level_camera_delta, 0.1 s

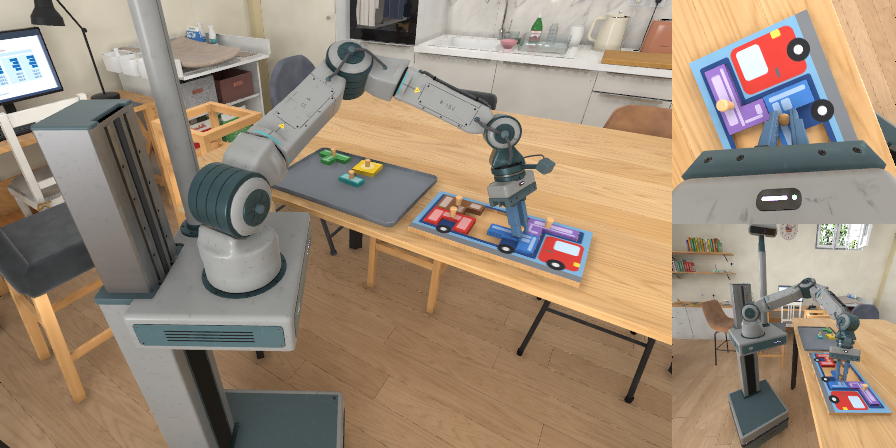R 405 517 738, 27 91 -31, -78 2 -63, 15. Base. Camera 555, -1 56 83, 100 2 0

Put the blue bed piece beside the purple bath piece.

R500500499500500500518 B500500500
